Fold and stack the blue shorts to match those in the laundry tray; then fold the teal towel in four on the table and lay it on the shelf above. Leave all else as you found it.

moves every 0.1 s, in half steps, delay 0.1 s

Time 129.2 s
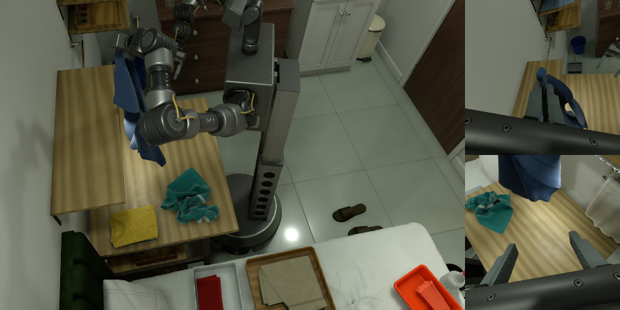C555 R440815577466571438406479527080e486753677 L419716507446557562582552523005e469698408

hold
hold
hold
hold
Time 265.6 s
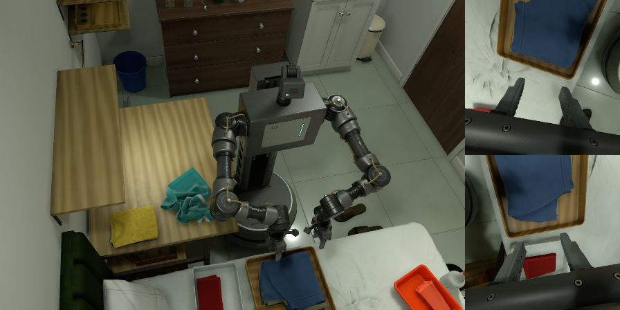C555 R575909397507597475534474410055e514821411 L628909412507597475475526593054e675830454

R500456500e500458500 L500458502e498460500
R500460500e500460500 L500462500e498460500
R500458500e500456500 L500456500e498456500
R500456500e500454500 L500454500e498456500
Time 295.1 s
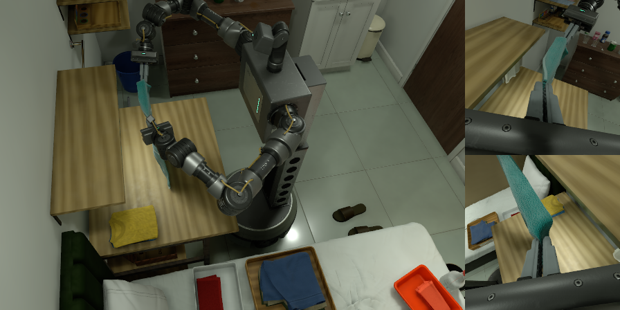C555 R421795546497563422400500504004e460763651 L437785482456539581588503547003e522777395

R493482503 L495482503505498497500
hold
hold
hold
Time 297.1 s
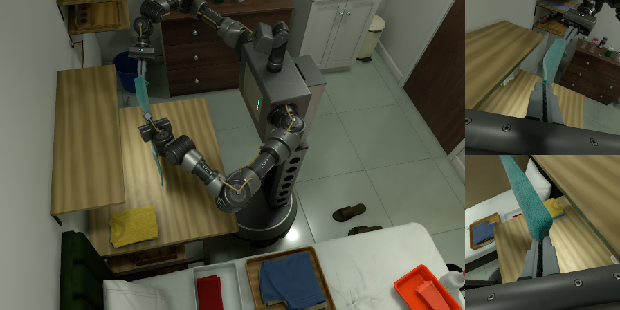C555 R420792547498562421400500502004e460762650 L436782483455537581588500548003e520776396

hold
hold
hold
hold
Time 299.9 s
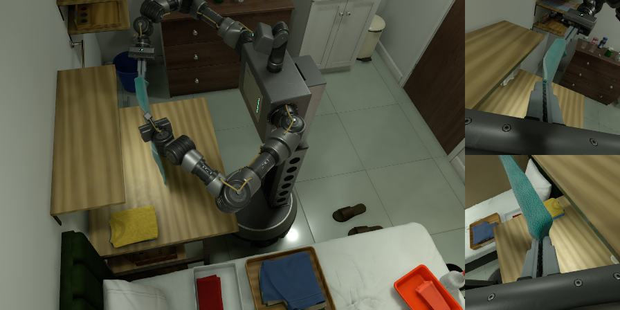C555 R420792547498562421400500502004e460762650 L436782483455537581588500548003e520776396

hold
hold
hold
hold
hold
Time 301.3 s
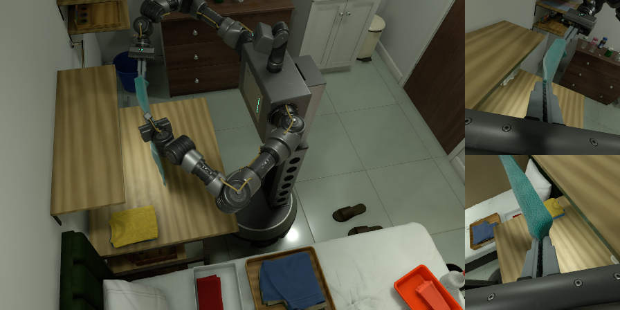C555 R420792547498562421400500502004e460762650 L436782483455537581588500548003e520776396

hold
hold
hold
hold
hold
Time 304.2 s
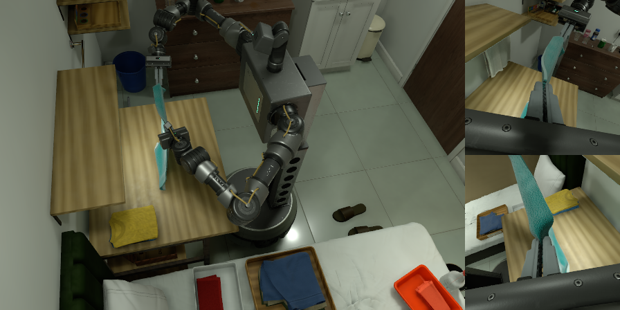C555 R439809552505561421400500494004e467771662 L456799487460537584590500543003e531787389

R550536513500494500500 L550536513502506500500
R550538515500494500500 L550538513502504500500
R548538515498492500500 L547540511500504500500
R547540513498492500500 L547540513500506500500
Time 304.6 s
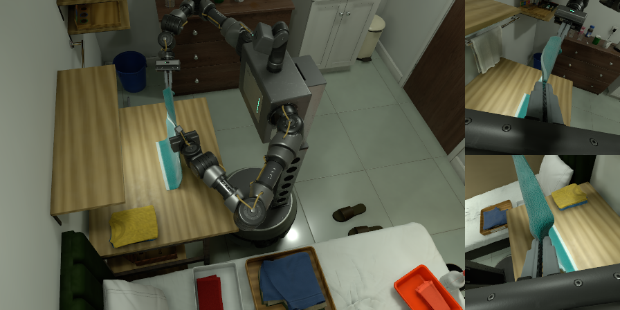C555 R449816554508561421401500490004e472775666 L466807489463537585592500540003e537792387

R545538512500494500500 L543538512
R529524509500496500500 L527526507
R511510504 L512510502500502498500
hold
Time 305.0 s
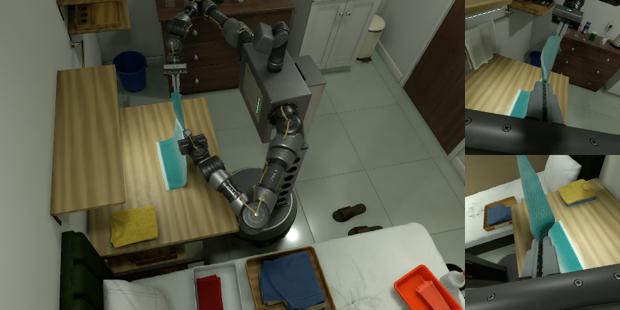C555 R455821556510561421401500488004e474777669 L472813491464537586592501538003e540795386

hold
hold
hold
hold
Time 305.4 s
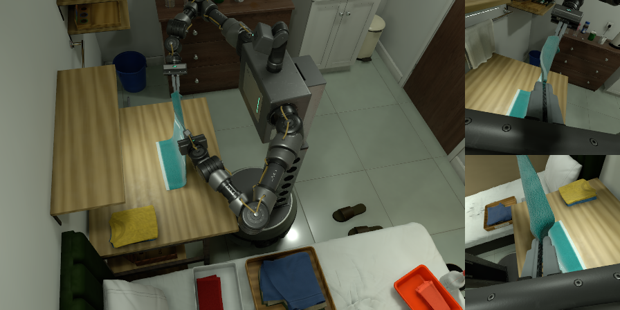C555 R455822556510561421401500487004e474777669 L471813491465537586593500537003e540795386

R502498498 L502500498
L501500496
hold
hold
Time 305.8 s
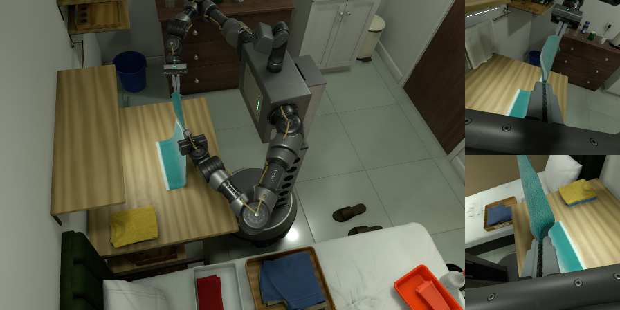C555 R455822556510561421401500487004e474777669 L472813491465537586593500537003e540795386

hold
hold
hold
hold
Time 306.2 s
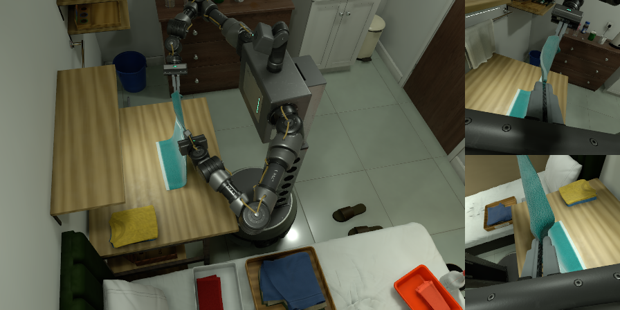C555 R455822556510561421401500487004e474777669 L472813491465537586593500537003e540795386

hold
hold
hold
hold
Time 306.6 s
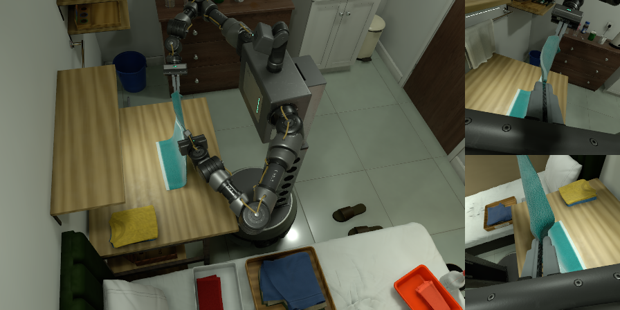C555 R455822556510561421401500487004e474777669 L472813491465537586593500537003e540795386

hold
hold
hold
hold
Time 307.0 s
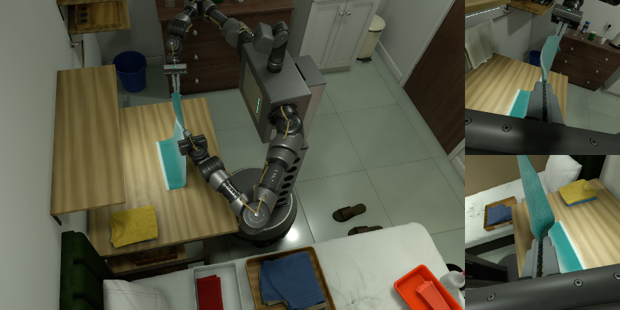C555 R455822556510561421401500487004e474777669 L472813491465537586593500537003e540795386

hold
hold
hold
hold
R509506504500498500500 L511508504500502500500
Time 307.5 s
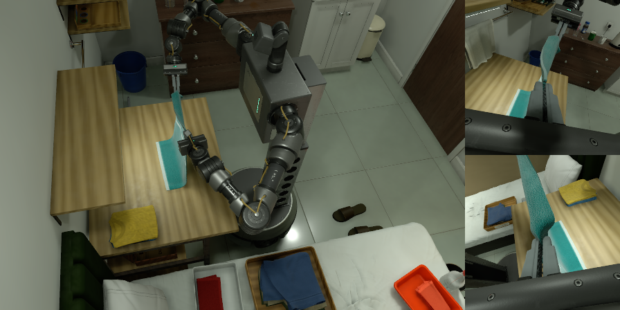C555 R455822556510561421401500487004e474777669 L472813491465537586593500537003e540795386

R519516508500496500500 L521518508
R528528511500494500500 L535528510500504500500
R536536513500494500500 L540536513500504500500
R538540513500494500500 L544540514502504500500
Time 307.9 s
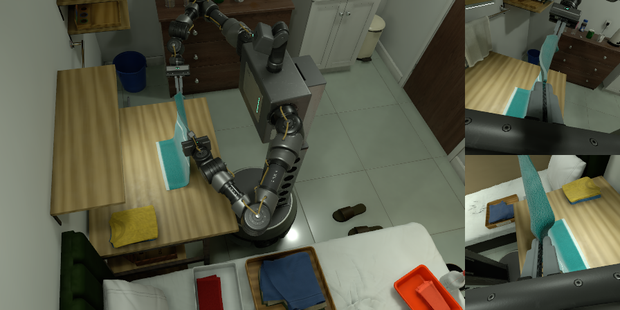C555 R459826557512561422401500485004e475779670 L476817492467537587593500536003e542797386

R538540513498492500500 L542542514502504500500
R535540510498492500500 L543542512500506500500
R534542512500492500500 L541542511500506500500
R534542512500492500500 L540544513500506500500
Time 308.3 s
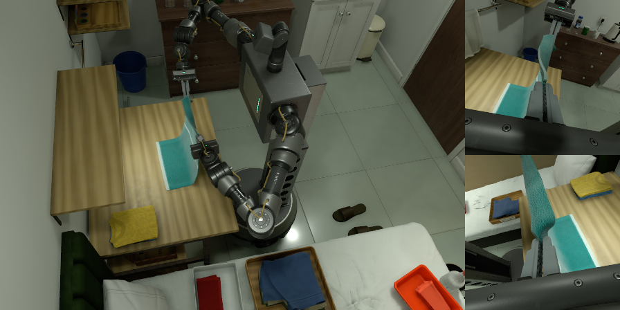C555 R468835560516560422402500480004e479783672 L486827495470536588595500532003e547804385

R536544513500492500500 L540544513500506500500
R536544513500492500500 L541546511500506500500e518518499
R535544510500492500500 L539546511500506500500
R533546510500492500500 L539546511500506500500
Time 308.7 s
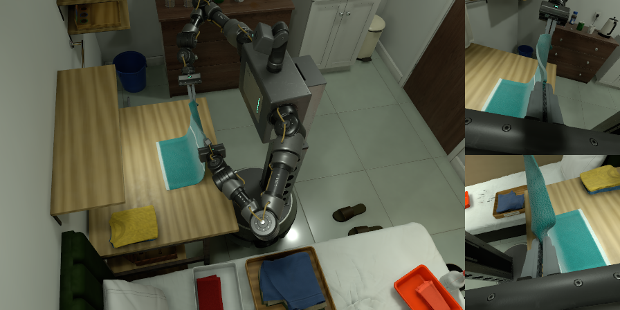C555 R474843562519560423403500476004e481785674 L493835497472536589596501529003e550807385

R531548510500492500500e504510503 L537548511500506500500
R528548511500494500500e500512498 L535552510500506498500
R527550509502494500500e497516495 L531552510498506498500
R523554508502494500500e495518495 L527554509498506500500
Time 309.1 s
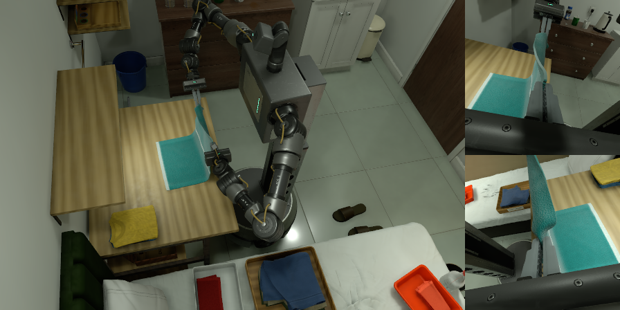C555 R480853564523560424404500471004e481788674 L501845500476536590597500525003e554812386

R519554508502494500500 L523552506498506500500
R513544506 L517544505498504500500
R509530504502496500500 L512532502
R496522499504498501500 L496524499497498493500
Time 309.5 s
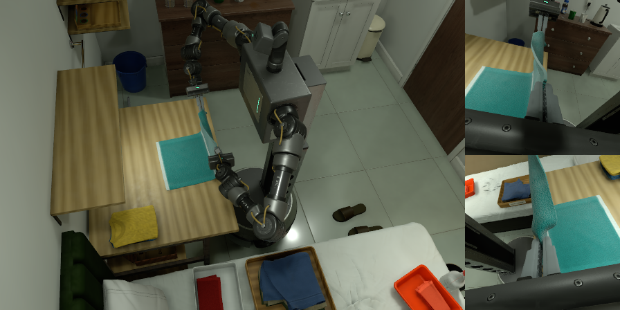C555 R484863565525561425405500469004e480792672 L505855501479537591597500522003e556817388

R483520495506500503500 L481520494499494486500
R469522490508500503500 L465522490498490479500
R461528489509502504500 L458528486499486473500
R457532488509502504500 L454532486499484471500
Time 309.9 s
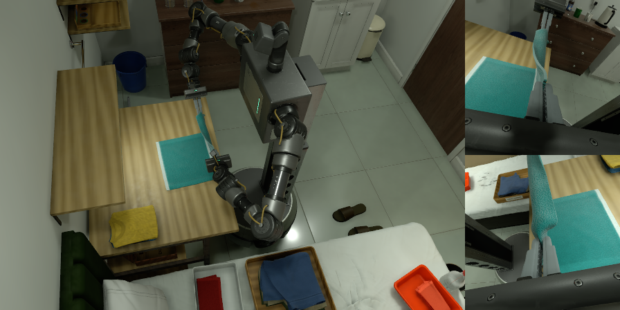C555 R480868564524565428405500468004e477794670 L500859500478541589596490528003e554819389

R459532489511502504500 L456532486499484469500
R461532489511502504500 L455532488497484469500
R461532489511502504500 L456534486497484469500
R461534489511502504500 L455534488499482469500
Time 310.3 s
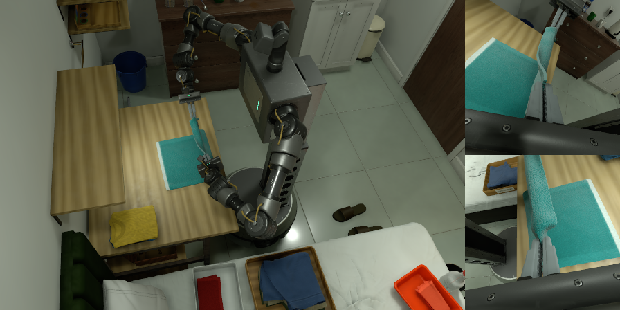C555 R471875562521571433404500470004e471796664 L491866497478546586588471538003e548820391

R461532489511504504500 L457534488499482469500
R463532489513504504500 L460534487499480469500
R465530490513504504500 L462534487499480471500
R467530490513504504500e472500464 L462534487499482471500
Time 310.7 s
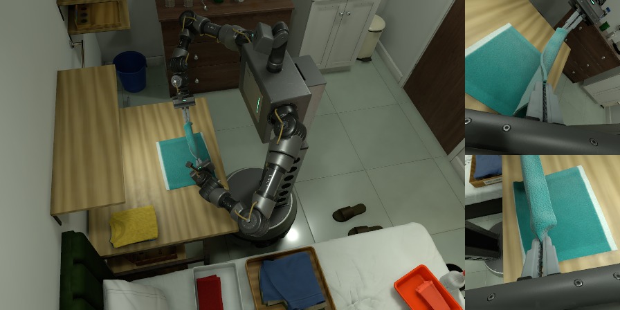C555 R463881559518577439404500473004e465799657 L483873495478551583574453549003e543822394

R467532490511504504500 L461534489499482469500e467502516
R467532492511504504500 L463534489499482469500e469502517
R469530492511504504500 L465534490499482471500e472506517
R477522494511504504500 L473528491500484478500e479506514
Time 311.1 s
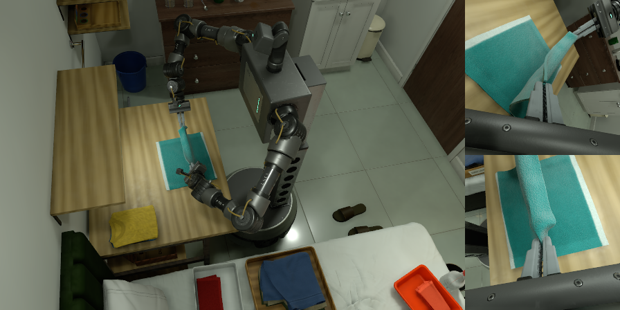C555 R457888558514582445403500476004e460800650 L475881492479557580556440557003e536823398

R485516495508504501500 L481518492499488484500
R492508497504502501500 L492510497499494492500
L498504500
hold
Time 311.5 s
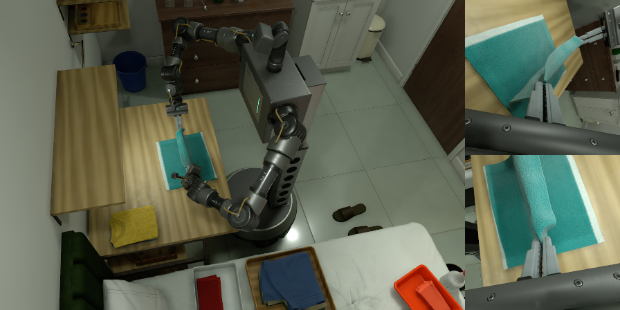C555 R454891557512585449403500477004e457801645 L471884491479559578545435561003e533824400

hold
hold
hold
hold
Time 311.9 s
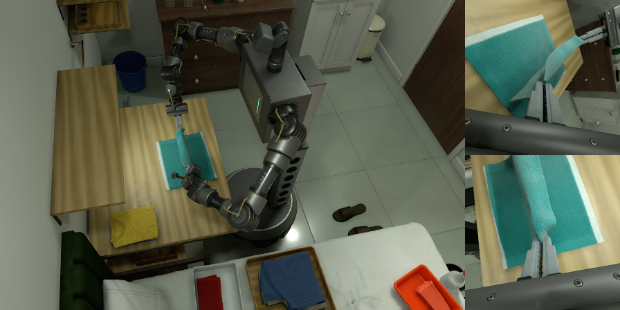C555 R454891557512585448403500477004e457801645 L471884491479559578546435561003e533824400

R500498500500502500500
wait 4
R496508499504500501500 L494506499501496494500
R490514498508498503500 L487516496502492490500
R482522497513498504500 L479526494503488486500
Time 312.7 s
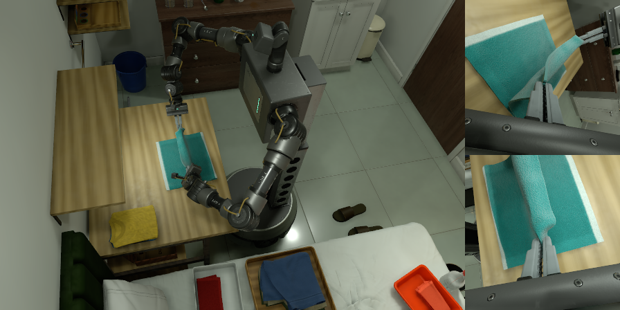C555 R453891557512585449402500478004e457801645 L471885491479559578544435561003e533824401

R478526496515498505500 L473532493501486484500
R477530494517498505500 L471536493501484482500
R479530494517496505500 L471536493501484482500
R479528494517496505500 L471536493501484484500
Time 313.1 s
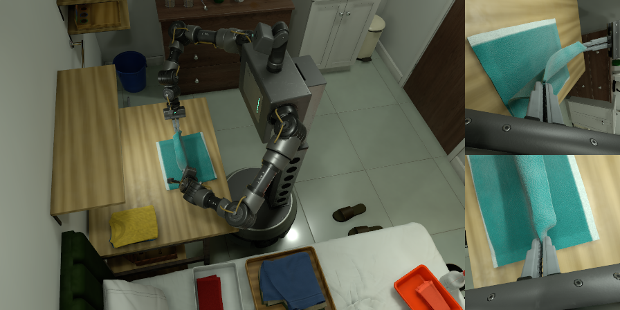C555 R449897556510591460403500476004e452802635 L465892490479561577529429564003e529828405

R478530496517498505500 L471536491501484484500
R478530496519498506500 L471536491501484482500
R478530496519498508500 L471536491501484482500
R478530496519496508500 L471536493503484482500
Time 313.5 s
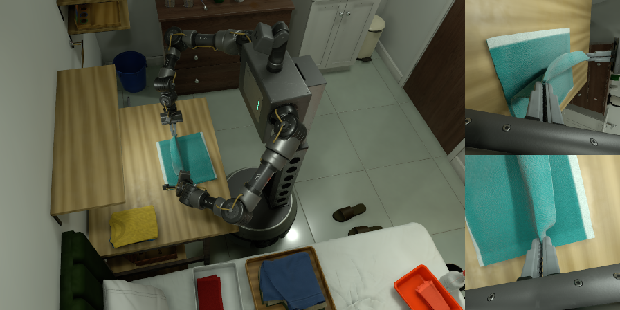C555 R444903555507596472403500474004e448803624 L459899488478563575513426566003e525831410

R480530496521496506500 L473536493503484484500
R480530496521496506500 L473536493503484484500
R480530496521496508500 L473536493503484484500
R482530497521496508500 L473536491503486484500
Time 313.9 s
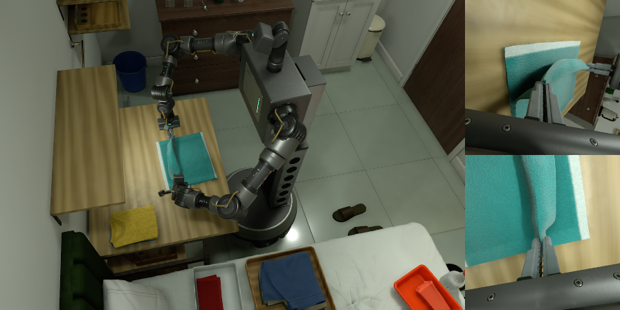C555 R440910554504599486404500471004e446805612 L453907487477564574497424565003e521834417

R482530497521498506500 L475536491503486486500
R487524496515500505500 L479530494502488488500
R492518499511500504500 L486520497501492492500
R496508499 L492508499
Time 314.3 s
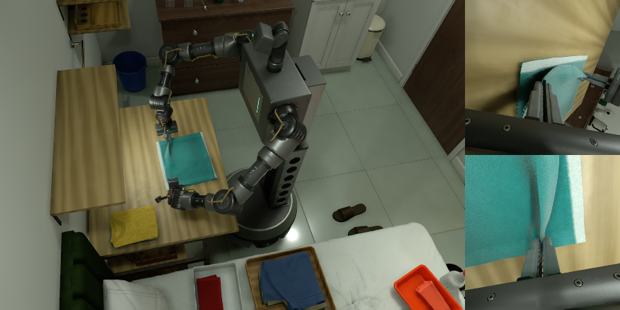C555 R437915553501600497404500470004e446807602 L449913486477564573486423563003e518836422

hold
hold
hold
hold
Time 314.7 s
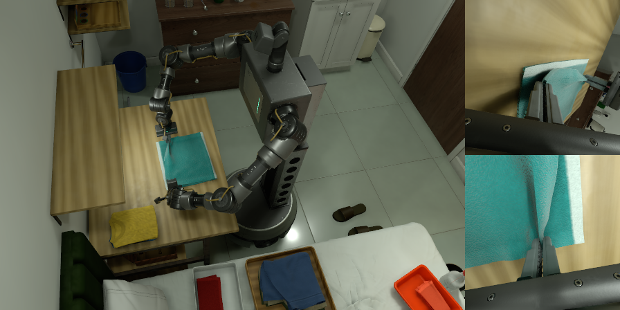C555 R436916553500600500404500470004e446808600 L448914485477564573484424562003e517836423

L500502500
L498502500
L498502500
hold
hold
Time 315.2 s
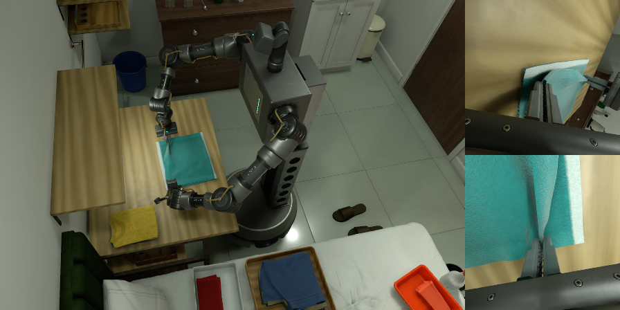C555 R436915553500600500404500470004e446808600 L448914485477564573484424562003e517836424

hold
R503492496 L500498498
R503484494500500500510 L501496494500500500510
R499482496 L501496494500500500507
R492486497500498500526 L501496496500500500517
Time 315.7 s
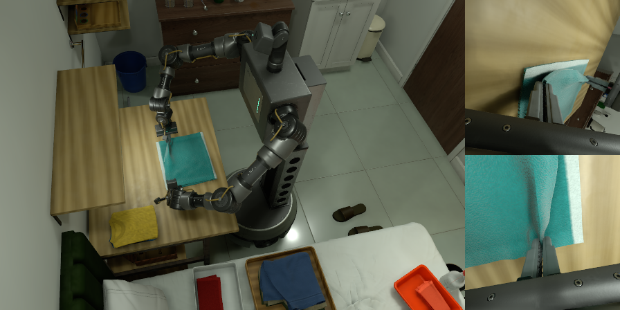C555 R437914553500600500404500470004e445807600 L448914485477564573484424562003e517836423

R489492496
R487496496498500500521 L500496500500500500513
R487498496
R486498497500500500516 L502496498
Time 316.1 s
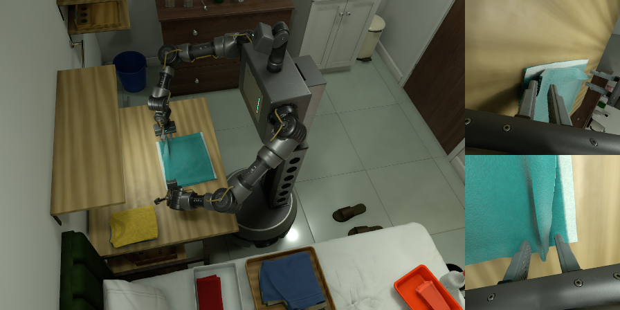C555 R435912552500600500405500470045e445806600 L448913484477564573484424562022e517835422

R488498498 L504494491
R492496499500500500504 L508492479
R496494497 L510488467
R498490500 L513484462500500500503
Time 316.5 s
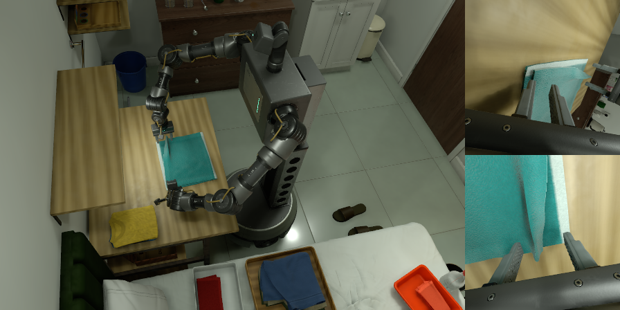C555 R432912551500600500405500470064e445805599 L448912482477564573484424562022e518835421

R500482500 L513478464
R500474500500500500504 L510474465502500500508e514478468
R500470500 L509470471
R500472502 L508472479
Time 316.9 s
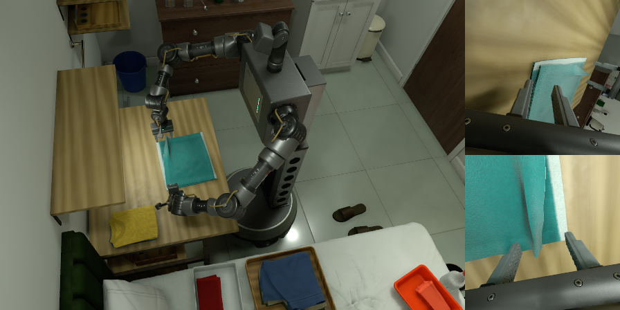C555 R432908551500600500405500470068e444803599 L451908475476564573484423562030e521832414

R500484500 L506482489
hold
R500500500
hold
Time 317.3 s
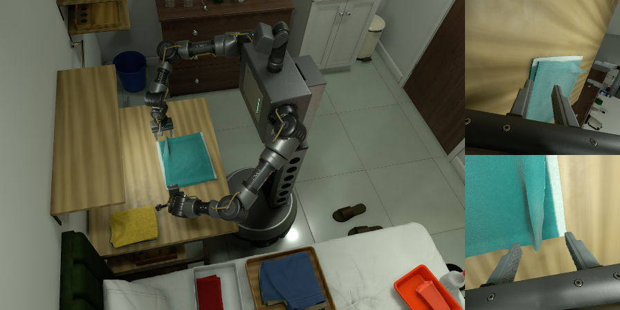C555 R432905551500600500405500470068e444800600 L452904472476564573484423562030e523829411

hold
R506498499500504500500 L500498500495506503500
R513498496500508500500 L498498500491514506504
R519498495500514500500 L496496497486520512500
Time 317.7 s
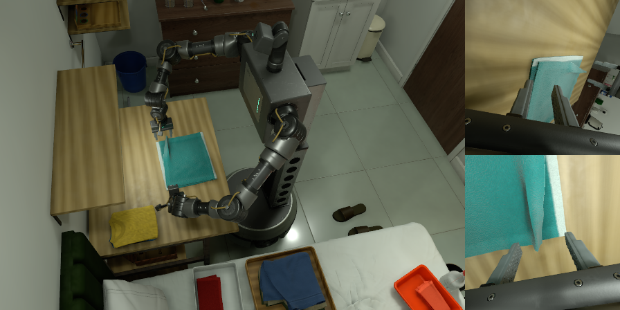C555 R433904551500600500404500472068e444801601 L452904472477565573487424564030e521828411

R521498496500518500500 L496498497481524513506
R523498496500518500500 L496496497481528515500
R525498494500518500503 L496496497481530517500
R525500494500518500500 L497498495481528517500
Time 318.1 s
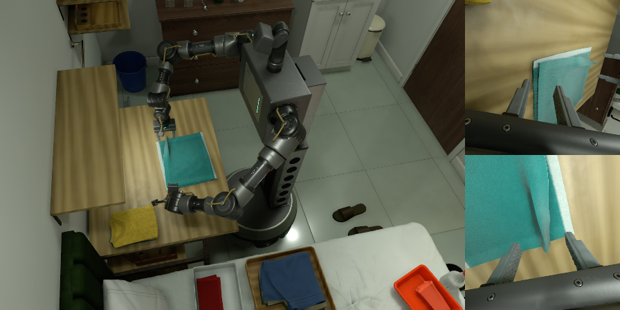C555 R436904550500600500402500482068e444801601 L451904471482571569503431572036e518824412

R525500494500520500500 L496498497481528517505
R525500494500518500500 L496498497481528515500
R525498494500518500500 L496498497479528514500
R523498494500518500500 L494498497479528516500
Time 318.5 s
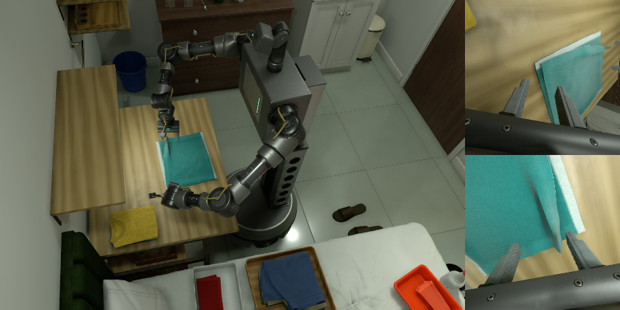C555 R441904549500600500400500495071e444803601 L450903470487577562527443577041e513820413

R525500494500520500500 L496500497479528516504
R526500492500518500500 L494500497481528515500
R528500493500518500500 L494500497481530515500
R525500494500518500500 L495500495481528517500
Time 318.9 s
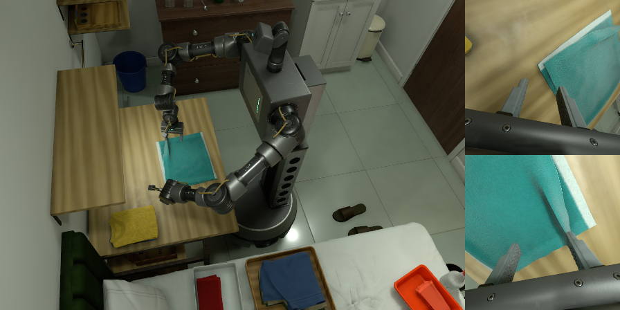C555 R447904548500600500400500508071e445805601 L449903470489584553548458577045e509815415

R525500494500520498500 L494500497481528515505e482476507
R526500492500520500500 L494500497483530513500
R526500492500520500500 L496500499486534510503
R525500494502520500500 L498502498487534506500
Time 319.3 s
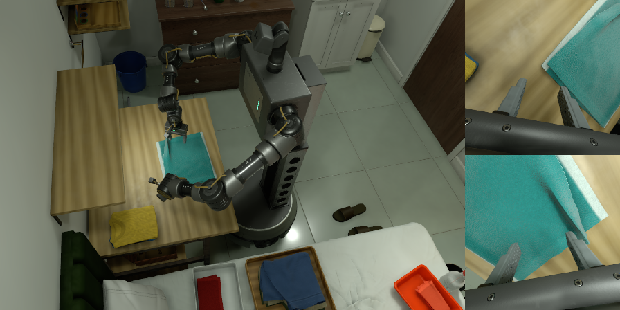C555 R452904546500600500402500522071e445807600 L448903469490589544567474569050e505811417

R525502494500520500503 L498502500487536506500
R525502494500518500500 L498502500489536506500
R525502496500518500500 L496502501489536504506
R525500494500520500500 L496502501489534504500
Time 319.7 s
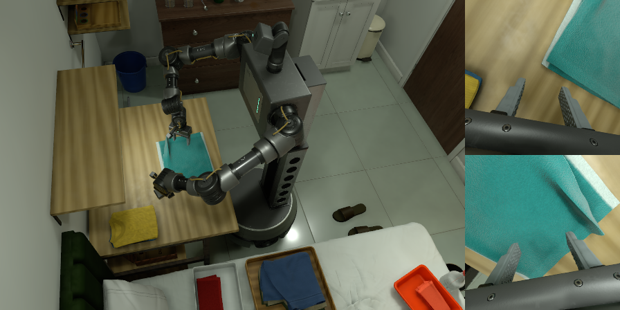C555 R457904545500600500407500536074e446809598 L447904469496592538584483551053e500807422

R526502492500520500500 L496502499487534506500
R526504492500520500500e503506486 L498502500487536506500
R528504493500520500500 L496504499489536504505
R527502495500520500500 L496504499489536504500
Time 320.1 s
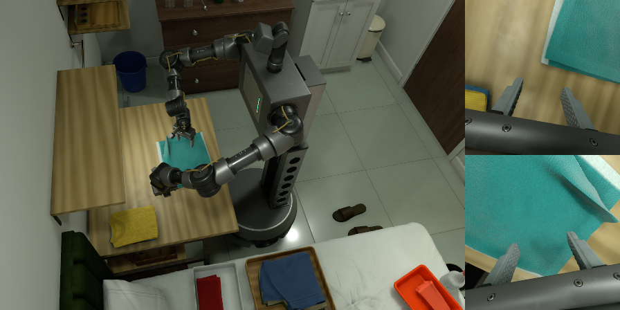C555 R463905543500600500413499550074e446811595 L446904469502596530596490527064e494804431

R527502495500520500503e501500484 L496504501489536506503
R527502495500520500500 L496502501487536506500
R528504493500520500500 L494502497487534506500
R530504493500520498500e502502480 L496502499491536504500
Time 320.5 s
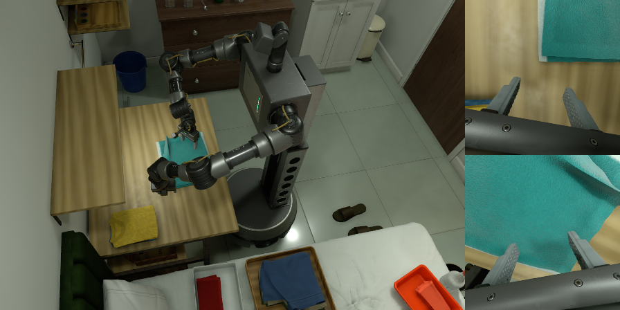C555 R468905542499600500421499561077e447811593 L446905469504597522600494505067e491802435

R528502493500522500500e499490473 L496504499493536503505
R528502493500522500500e500494476 L496504499497538504500
R530504493500524500500 L496502499500538502500
R532504494500524500500 L496504499500538502500
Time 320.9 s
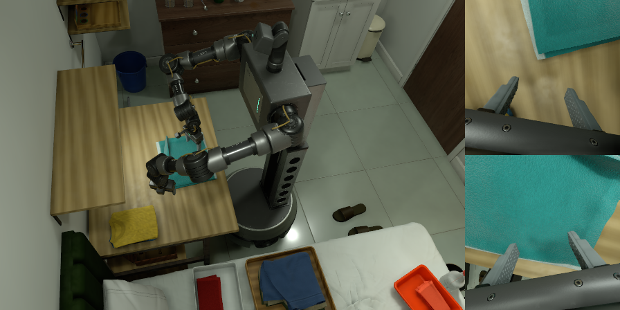C555 R473906541500600500431500572077e447811589 L445906469506598516598497480072e488800441

R532504492500524500503 L496502501500536502506e494508521
R532504492500524500500 L496504501500536502500
R534504492500524500500e507506475 L496506499500538502500e496514524
R534504492500524500500e507506475 L496506499500538502500
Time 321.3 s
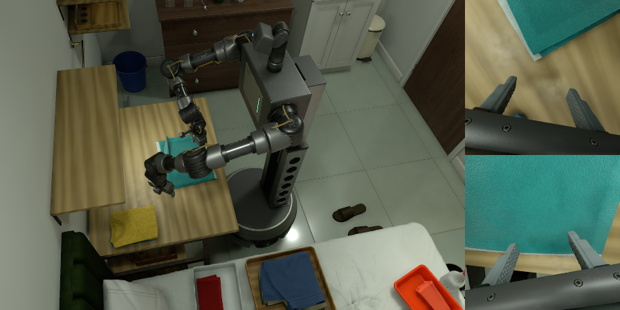C555 R481907539500600500446500584080e449814584 L444907469510599514587498451078e487802447

R532506492500524500500e507508475 L498506500500538502505
R534506494500524500500e507504471 L496506501500538502500e495510526
R532504494500524500500e506494465 L496504499500536502500
R528502493500520500500e505496470 L498504500500530500500e498514524
